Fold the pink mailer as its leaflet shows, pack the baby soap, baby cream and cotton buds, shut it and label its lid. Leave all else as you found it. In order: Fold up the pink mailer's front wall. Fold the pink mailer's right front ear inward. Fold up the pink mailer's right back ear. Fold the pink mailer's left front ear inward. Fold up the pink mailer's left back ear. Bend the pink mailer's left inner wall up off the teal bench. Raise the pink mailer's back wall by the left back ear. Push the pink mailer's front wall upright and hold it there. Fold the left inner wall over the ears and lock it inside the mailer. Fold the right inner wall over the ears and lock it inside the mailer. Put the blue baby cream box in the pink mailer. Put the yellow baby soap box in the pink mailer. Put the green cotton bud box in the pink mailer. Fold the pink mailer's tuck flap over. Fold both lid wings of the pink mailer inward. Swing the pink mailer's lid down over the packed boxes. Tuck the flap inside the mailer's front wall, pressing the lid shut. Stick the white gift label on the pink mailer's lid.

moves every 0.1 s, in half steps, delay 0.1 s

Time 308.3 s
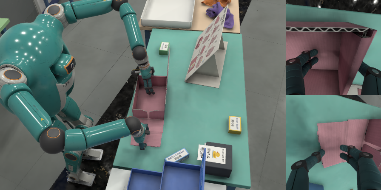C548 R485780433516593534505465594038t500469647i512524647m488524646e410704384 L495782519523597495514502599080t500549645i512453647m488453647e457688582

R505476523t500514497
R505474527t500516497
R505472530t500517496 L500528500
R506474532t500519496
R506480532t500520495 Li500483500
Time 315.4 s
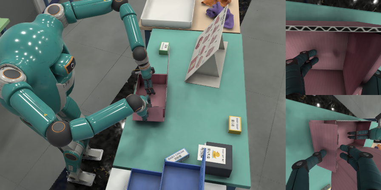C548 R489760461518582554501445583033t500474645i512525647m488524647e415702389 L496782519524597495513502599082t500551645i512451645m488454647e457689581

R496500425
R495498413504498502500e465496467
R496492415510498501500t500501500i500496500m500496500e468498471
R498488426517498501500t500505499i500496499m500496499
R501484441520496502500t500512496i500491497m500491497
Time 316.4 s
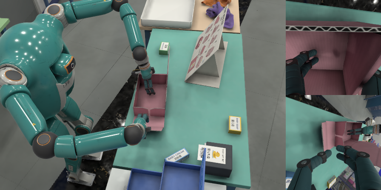C548 R487755433515571569500430571015t500484644i512517645m488517646e405705380 L496782519524597495513502599082t500551645i512451645m488454647e457689581

Rm500501500
R502504499
R501508497502504499500
R500516493502508499500
R500526488503516498500
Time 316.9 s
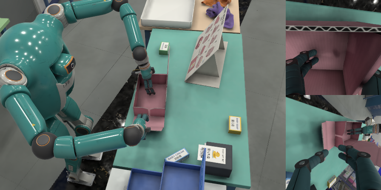C548 R487755433517570569501429571024t500479646i512520647m488520646e404706380 L496782519524597495513502599082t500551645i512451645m488454647e457689581

R496534486506522494500
R496542482507526493500
R494548480507530493500e454516475
R494550483509530492500
R495550484509526492500t500497500i500503500m500503500
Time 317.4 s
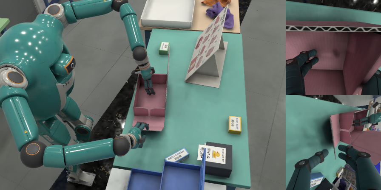C548 R485766429537565567513425565024t500479646i512520647m488520646e394710374 L496782519524597495513502599082t500551645i512451645m488454647e458689581

R496548490508520490500
R497546499510512489500m500502500
R499536510510504489500
R502526522509500492500t500496500i500504500m500504500
R505508535506494494500t500493500i500507500m500507500
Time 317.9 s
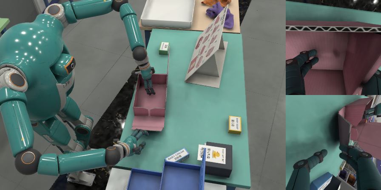C548 R484777429551555567513419557030t500476646i512523647m488523647e386720373 L496782519524597495513502599082t500551645i512451645m488454647e458689581

R509490541503492498500t500497500i500504500m500504500
R510476550503490501500t500491500i500511500m500510500e527488509
R510470553504488502500t500496500i500507500m500504500e532482510
R512472556506488506500t500489500i500515499m500511500e536490515
R510480562508490509500t500497500i500509499m500503500
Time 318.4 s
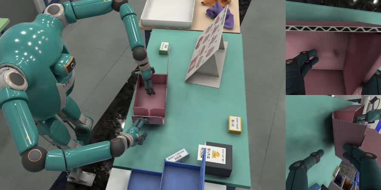C548 R486771442545551573507416554049t500467646i512533647m488532647e390721376 L496782519524597495513501599082t500551645i512451645m488454647e457689581

R510484565509490511500t500490500i500516499m500510500
R510486562509490511500t500496500i500510500m500504500
R511488555505490508500t500489500i500517499m500511500
R510492546504490507500t500496500i500509499m500505500
R508496535503490505500t500492500i500511499m500508500
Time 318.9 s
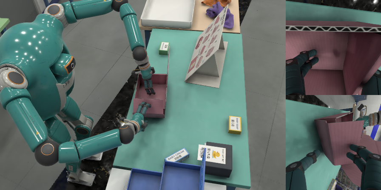C548 R488767458533549581510413549076t500455646i512552646m488544647e400722382 L496782519524597495513502599082t500551645i512451645m488454647e457689581

R508496528502488503500t500499500i500502500m500501500
R509496522501488502500i500499501
R510498520501488502500t500505500i500495501m500496500e526496519
R508500521499490503500t500504500i500487501m500496500
R507500519495492503500t500502500
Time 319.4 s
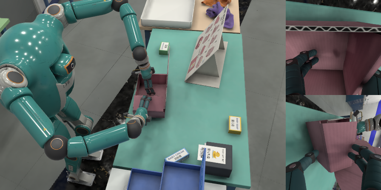C548 R489765466523548585507412548078t500454646i512553646m488545647e407722388 L496782519524597495513502599082t500551645i512451645m488454647e458689581

R505500511i500494501
R504502502497498499500t500495500i500499501m500500499
Rt500502500i500496500m500496500
Rt500504500i500494500m500495500
Rt500506500i500493500m500494500
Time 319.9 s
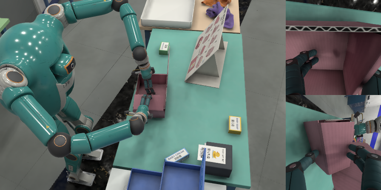C548 R490765468520550584506414550072t500454646i512546647m488541646e410721390 L496782519524597495513502599082t500551645i512451645m488454647e458689581

Ri500494500m500495500
R503504501t500505500i500494500m500495500
Rt500505499i500494499
R503504501t500506499i500494499m500496499
Rt500506499i500494499m500496499
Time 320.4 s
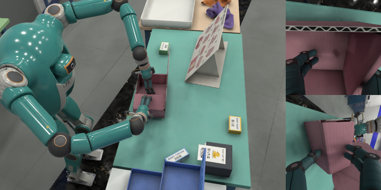C548 R490765468520550584506414550060t500460646i512539646m488534647e410721390 L496782519524597495513502599082t500551645i512451645m488454647e458689581

Rt500505500i500495500m500496500
hold
R502502503498500501500t500502500
R504504514487500501500t500501500i500500501m500502500
R507504522471502499500m500504500
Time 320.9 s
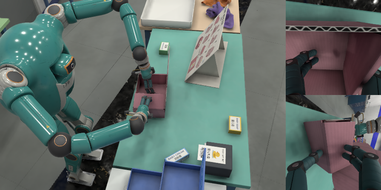C548 R490766468520552583506415552051t500464645i512535646m488530646e411721390 L496782519524597495513502599082t500551645i512451645m488454647e458689581

R508506524457506499500t500499500m500505500
R508510521447510495500t500500501m500500501
R507514519444514490500t500506499i500495499m500494499e544400529
R508518514443514488500m500494499
R509520511444514483500t500506499m500495499
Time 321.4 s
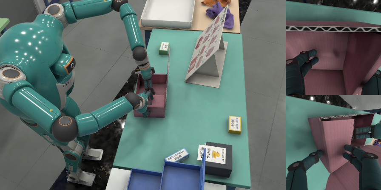C548 R491768473529581551508445583050t500465645i512534646m488530646e420702394 L496782519524597495513501599082t500551645i512451645m488454647e458689581

R510524508446514477500t500505500i500495500m500497500
R509526504451512474500t500504500m500497500
R512526500457510473500t500504500i500496500
R511526498465508470500t500504500i500495500m500497500
R508524495474506469500t500504500m500497500
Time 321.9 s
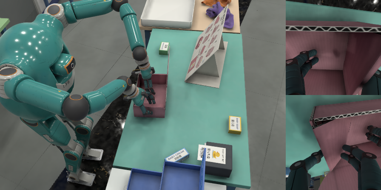C548 R494773473552585508509485598040t500471645i512530646m488526646e429690408 L496782519524597495513502599082t500551645i512451645m488454647e458689581

R506520494484504475500i500495499m500497500
R504514495490504480500t500504499i500495499m500496500
R504510495493502485500t500505499i500495500m500496500
R504508495494500490500t500506499i500495500m500496500
R501508494495500492500t500506499i500494499m500496499
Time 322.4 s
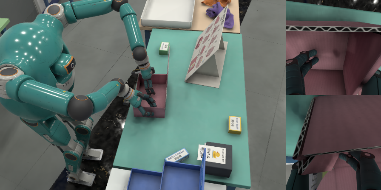C548 R494776472568574497510495599030t500476644i512526646m488521646e431696412 L496782519524597495513502599082t500551645i512451645m488454647e457689581

R501508494496502493500t500506499i500492499m500495499
R501508494496502493500t500507498i500491498m500495499
R501506494497500492500t500507498i500490498m500495499
R501506494497500492500t500507498i500489498m500494499
R501506494496500493500t500508498i500488497m500493498
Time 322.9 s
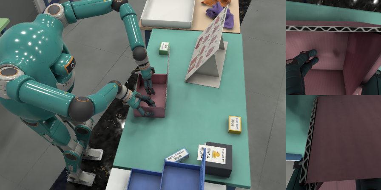C548 R494777471573568494510498599022t500481644i512523646m488517645e431698413 L496782519524597495513502599082t500551645i512451645m488454647e458689581

R501506494497500495500t500508498i500487497m500492498
R501508494497502495500t500509497i500487496m500491497
Rt500510497i500486496m500490497
Rt500510497i500485496m500489497
R501506494t500511496i500485496m500489496
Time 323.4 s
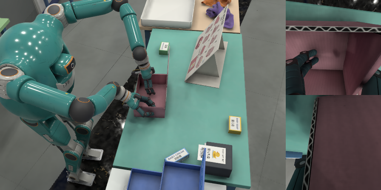C548 R494777471576564492510500599019t500483644i512522646m488515645e431700414 L496782519524597495513502599082t500551645i512451645m488454647e458689581

R501506494500500500500t500512495i500484495m500488495
Rt500513495i500483495m500487495
hold
Rt500514494i500482494m500486494
Rt500515494m500485494
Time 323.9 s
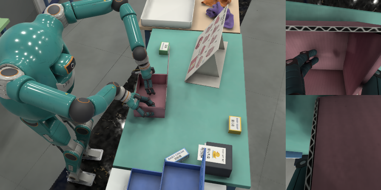C548 R494777471577564493510499600017t500484644i512520646m488515646e431701413 L496782519524597495513502599082t500551645i512451645m488454647e458689581

Rt500516494i500481494
Rt500517493i500481493m500484493
hold
Rt500518492i500479492m500482492
hold
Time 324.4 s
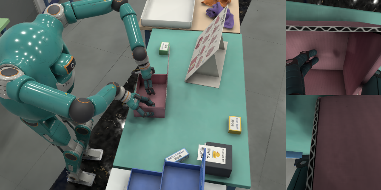C548 R494777471577564493510500600015t500485644i512520646m488514645e431701413 L496782519524597495513502599082t500551645i512451645m488454647e458689581

hold
R501502497
hold
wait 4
R502504496
R502510496499502498500
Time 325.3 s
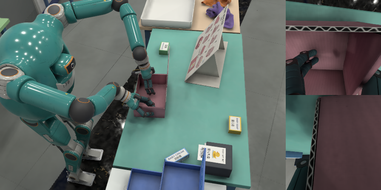C548 R494777471577564493510500600014t500485644i512519646m488514645e431700413 L496782519524597495513502599082t500551645i512451645m488454647e458689581

R501516497500502496500
R501520497500500496500
R501524497t500516493m500482492
R501526497500500500500
R501528497501500497500t500518491i500485494m500486494
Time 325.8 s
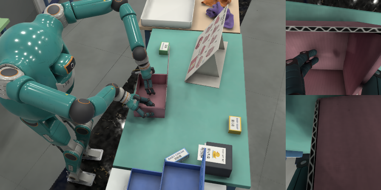C548 R494778471579561492510500599011t500485643i512515645m488512645e431702414 L496782519524597495513501599082t500551645i512451645m488454647e457689581

R501528497
R501530497
hold
hold
hold
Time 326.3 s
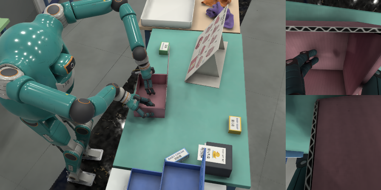C548 R494778470579561490512501599009t500486643i512514645m488511645e431703414 L496782519524597495513502599082t500551645i512451645m488454647e457689581

hold
hold
R502508499501500502500
R499510498
R497506499500498500500
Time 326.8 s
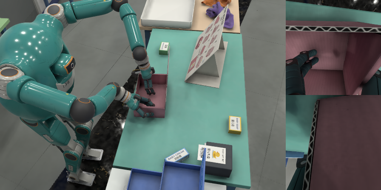C548 R494778470577563489513501599009t500486642i512513645m488511645e432702415 L496782519524597495513502599082t500551645i512451645m488454647e458689581

R494500499502498503500 L495528503
L495526503
Rt500518492i500486494m500485494
R498502501500500500500 L495528503
hold
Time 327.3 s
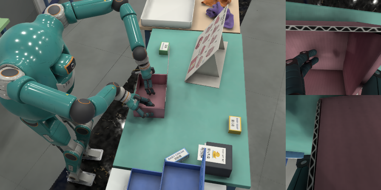C548 R494778470576564490512501599009t500487643i512514645m488512645e431702414 L496782519523597495514501599082t500551645i512450645m488454647e458689581

L495530503
hold
L495532503
hold
Rt500513494i500489496m500488495
R500500500t500505499i500496499m500496499
Rt500499500i500501500m500501500
Rt500498500i500502500m500502500
Rt500500501i500498500m500498500
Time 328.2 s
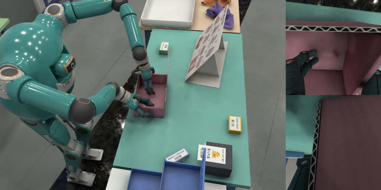C548 R493778470577564490512501599012t500486644i512516646m488513646e431702414 L496782519524597495514502599082t500551645i512450645m488454647e457689581

Rt500510497i500489497m500490497
Rt500519492i500482494m500483494
Rt500521489i500481492m500482492
Rt500520489m500482492
Rt500520490
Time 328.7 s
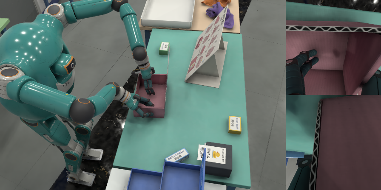C548 R493778470576564490512501599008t500488644i512513646m488512646e431702414 L496782519523597495514502599082t500551645i512450645m488454647e457689581

Ri500484493
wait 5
Rt500510496i500492497m500491497
Rt500501500i500499500m500499500
Rt500499500i500501500m500501500
Rt500498499i500502499m500503499
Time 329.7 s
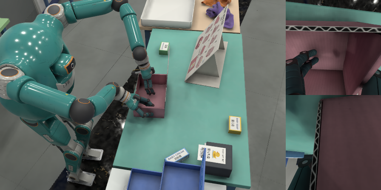C548 R493778470577564490512501599009t500487644i512514646m488512646e431702414 L496782519524597495514502599082t500551645i512450645m488454647e457689581

Rt500498499i500503499m500503499
Rt500498499m500503499
Ri500501500m500502500
R502504499
R502506499500500504500t500501500
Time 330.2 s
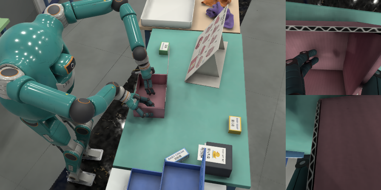C548 R493778470577564490512501599018t500483643i512519646m488516645e431702414 L496782519524597495514502599082t500551645i512450645m488454647e457689581

R500508500501500513500t500501500i500499499
R499510498503500520500
R499510498502500522500i500498499
R500510500502500518500
hold
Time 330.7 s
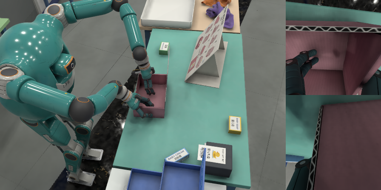C548 R492779470568573491512501599018t500483643i512520646m488517646e432699414 L496782519523597495514502599082t500551645i512450645m488454647e457689581

Ri500497500 L495530503
hold
Rt500504499i500496499m500496499
Rt500513495i500490496m500489496
Rt500520491i500484494m500483494
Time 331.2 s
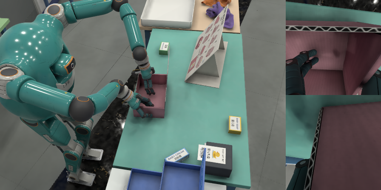C548 R492780470566575491512501599016t500484643i512518646m488516645e432699414 L496782519523597495514502599082t500551645i512450645m488454647e457689581

Rm500485494
Rt500518492i500486495m500485494
hold
Rm500485494
hold
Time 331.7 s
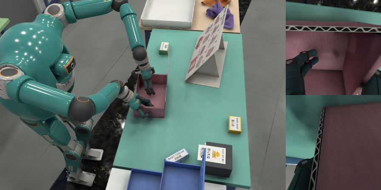C548 R492780470566575491512501599008t500488643i512514645m488513645e432699413 L496782519523597495514502599082t500551645i512450645m488454647e457689581

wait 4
R502502503
R502508503501500497500
R502514503500500496500
R500520504500500496500
R502524503501498497500
R500526504501498497500
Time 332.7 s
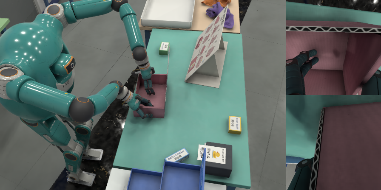C548 R492781470568572490512502599006t500488642i512512644m488512645e431700414 L496782519524597495514502599082t500551645i512450645m488454647e457689581

R500526504
R500526504
R500526504
R500526504
hold
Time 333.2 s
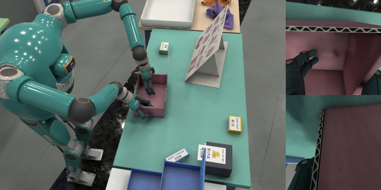C548 R492781470569572490512502599004t500489642i512510643m488510644e431701414 L496782519524597495514502599082t500551645i512451645m488454647e457689581

hold
R500528504t500513494i500494498m500491496
R500530504501498497500t500511495i500495498m500492497
R500530504501498494500t500510497i500497499m500494498
R500532504500500493500t500509497
R499534503500500493500t500509497i500498499m500495498
R499532503499498491500t500508497i500499500m500496499
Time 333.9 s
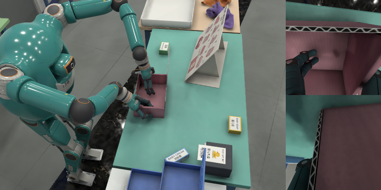C548 R492781470570571490513501599005t500488643i512509643m488510644e431702414 L496782519524597495514502599082t500551645i512451645m488454647e457689581

hold
R499530503499498491500
R499532503t500508497
hold
hold
